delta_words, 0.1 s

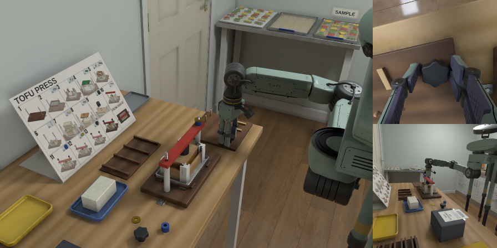R 166 772 1122, 0 100 0, -64 0 -77, 48. Base. Camera 802, 1 54 84, 100 -1 0

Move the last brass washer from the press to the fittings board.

R up 9 B500500500
